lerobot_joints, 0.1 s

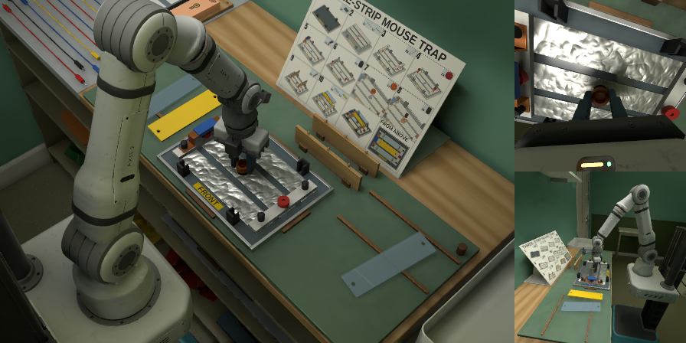R joints -12 18 130 0 31 -9, 438 83 55, 0 0 -100, 37 -93 0, 30. Torso joints 486. Base. Camera -121 -663 1181, 39 49 -78, 77 -63 -1
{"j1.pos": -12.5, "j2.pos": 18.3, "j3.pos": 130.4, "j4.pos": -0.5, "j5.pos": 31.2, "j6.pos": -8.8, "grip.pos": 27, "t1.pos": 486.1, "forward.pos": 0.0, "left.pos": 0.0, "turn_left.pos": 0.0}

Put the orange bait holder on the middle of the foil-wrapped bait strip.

{"j1.pos": -12.5, "j2.pos": 18.9, "j3.pos": 130.5, "j4.pos": -0.5, "j5.pos": 30.4, "j6.pos": -8.8, "grip.pos": 17, "t1.pos": 486.1, "forward.pos": -0.1, "left.pos": 0.0, "turn_left.pos": 0.0}
